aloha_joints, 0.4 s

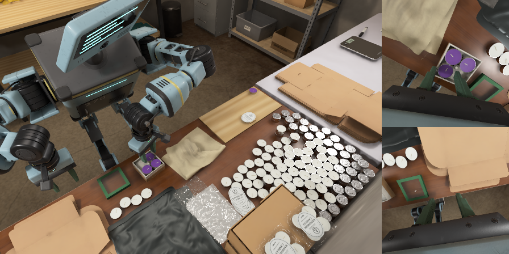R joints 150 58 -96 117 -73 97 -122, 464 -275 121, 0 -1 -100, 1 -100 1, 50. L joints 144 14 -100 98 105 -82 103, 483 2 53, -1 0 -100, 36 -93 0, 43. Torso joints 225. Base. Camera 988 -159 789, -53 38 -76, 60 80 -2
[2.512, 0.236, -1.749, 1.716, 1.836, -1.424, 1.804, 0.39, 2.620, 1.015, -1.667, 2.035, -1.282, 1.695, -2.122, 0.46, 0.225, 0.000, 0.000, 0.000]

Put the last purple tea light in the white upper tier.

[2.553, 0.303, -1.740, 1.759, 1.871, -1.446, 1.779, 0.42, 2.617, 1.012, -1.669, 2.035, -1.285, 1.692, -2.121, 0.46, 0.226, 0.000, 0.000, 0.000]
